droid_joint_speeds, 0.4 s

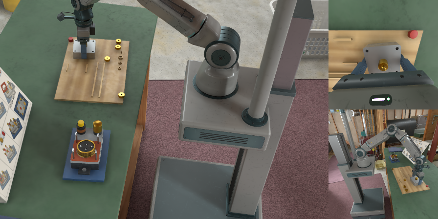R joints 4 56 -31 87 35 47 -59, 590 -237 30, 0 0 -100, 18 -98 0, 88. Torso joints 511. Base. Camera 194 1416 1286, 2 -73 -68, -99 -10 8

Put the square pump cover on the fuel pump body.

[-0.03, -0.07, -0.02, 0.04, -0.03, 0.03, 0.02, 0.29, 0.000, 0.000, 0.000, 0.000]
